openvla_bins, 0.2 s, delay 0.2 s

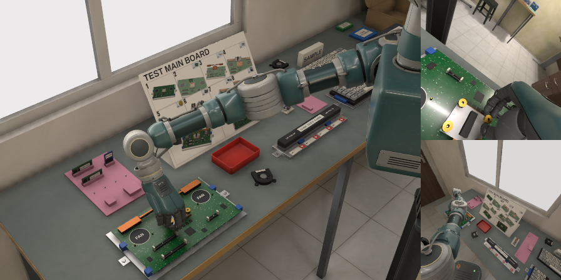R -102 205 1261, -5 74 68, 67 53 -52, 17, tips 15 31 124, 24 63 125, 6 62 125, -10 40 66, -21 40 59. Base. Camera 1802, 0 -78 -63

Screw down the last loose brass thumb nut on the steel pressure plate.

131 129 130 128 121 120 43 128 128 128 128 128 128 128 128 128 128 128 128 128 128 128 128 128 128
